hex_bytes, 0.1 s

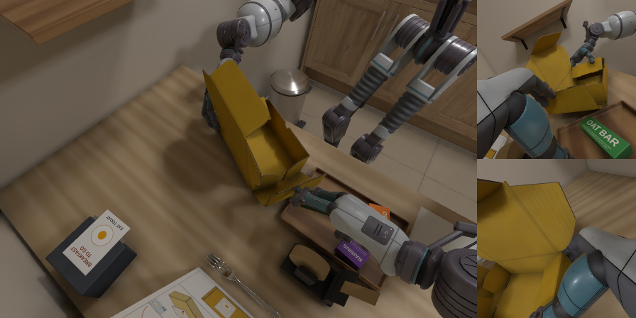R -13 543 516, 46 53 -71, -88 21 -42, 108, tips 34 -7 152, 30 121 155, 6 123 154. L 179 511 189, -27 89 36, 73 44 -53, 107, tips 21 3 153, 30 -129 154, 6 -119 154. Base. Camera 1381, 0 84 55, 100 0 0

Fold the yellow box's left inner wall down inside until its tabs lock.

7FA7FD7FA80D7D47F23738008008008008008008008008007F48287E28008008001918008008007FF80E808800800800800800800
